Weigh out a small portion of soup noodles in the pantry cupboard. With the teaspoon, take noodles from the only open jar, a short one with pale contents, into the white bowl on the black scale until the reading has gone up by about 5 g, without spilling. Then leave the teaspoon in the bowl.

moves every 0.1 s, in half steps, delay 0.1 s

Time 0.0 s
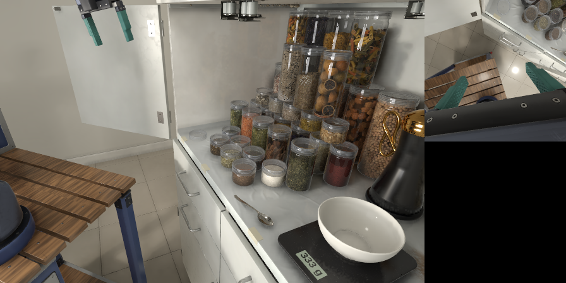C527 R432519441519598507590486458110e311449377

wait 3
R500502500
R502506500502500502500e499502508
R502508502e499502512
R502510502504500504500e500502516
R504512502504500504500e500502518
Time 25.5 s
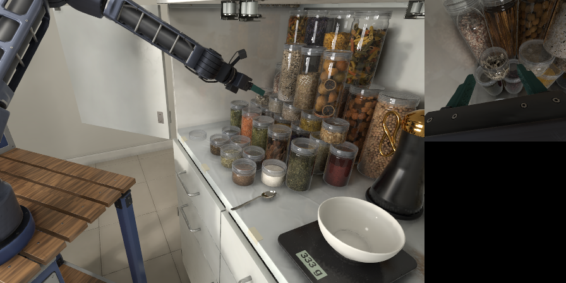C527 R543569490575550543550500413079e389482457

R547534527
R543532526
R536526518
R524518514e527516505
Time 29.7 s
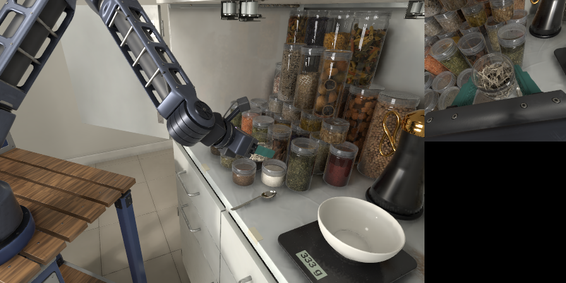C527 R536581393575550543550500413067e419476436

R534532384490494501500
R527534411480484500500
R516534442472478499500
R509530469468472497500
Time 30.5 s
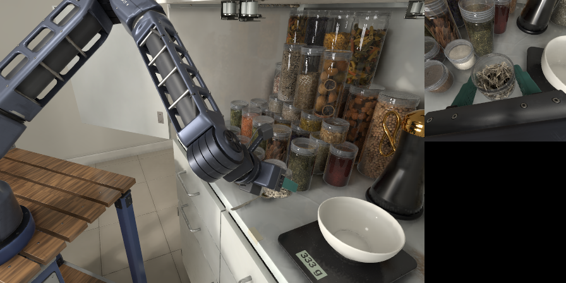C527 R542591374566561544568477430067e439489434

R502524500464470498500
R504522500466472497500
R502524500466472497500
R502522502466472497500
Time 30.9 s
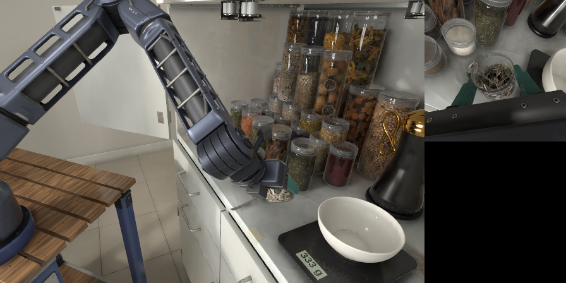C527 R542596374559570540579461453067e441497440

R502522502464470498500
R504520504464472500500
R504522504462472500500
R504514502462476502500
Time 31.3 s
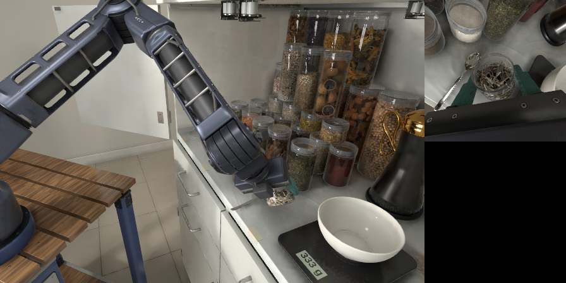C527 R543600374553578534585453477067e442504446

R504510502460480502500
R502506502458484504500e478552557
R504504502456486504500
R504502502454486505500
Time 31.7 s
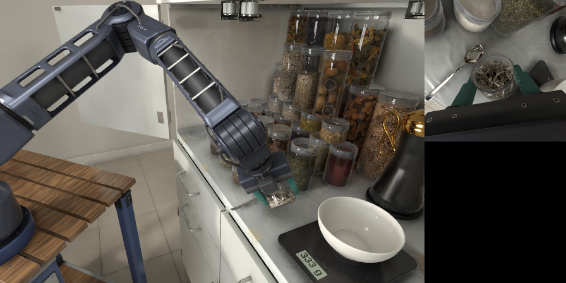C527 R543601375549585522587451496067e440510452

R504502504456486504500
R504502504456486504500
R504502504458488504500e468542543
R502504504464492502500e467516531
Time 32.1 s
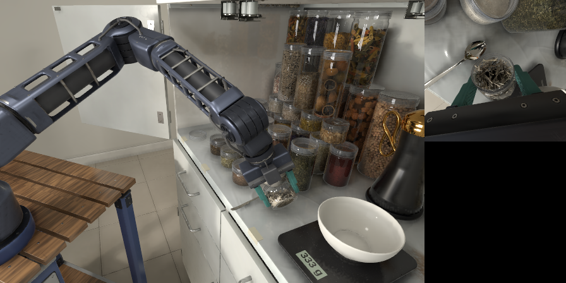C527 R544602375545589500588456518067e433522464

R500504502472496497500e468510525
R500504502479498496500e476512523
R500504502487498495500
R500502500494500497500
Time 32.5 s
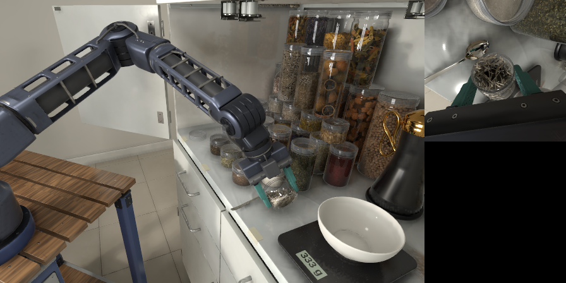C527 R544602376546588488587458526067e429524467

hold
hold
hold
hold
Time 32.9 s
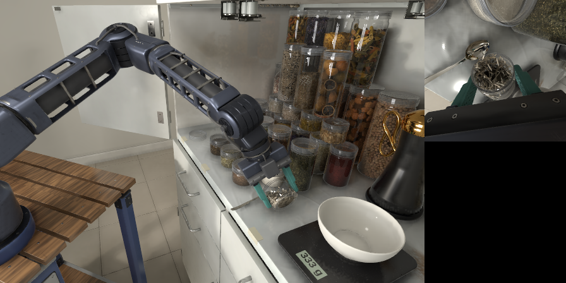C527 R544603376547587488586457526067e428524468

hold
hold
hold
R500500500498498500500
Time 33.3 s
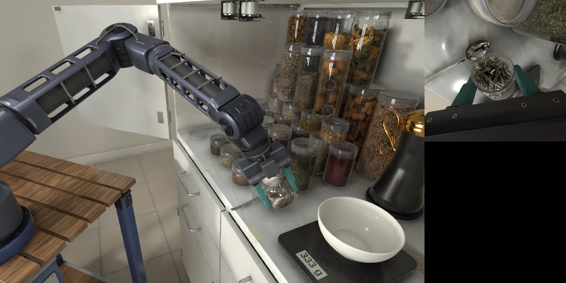C527 R544603376547587488586457526067e429524468

R500502500
hold
R500502500498500500500
hold
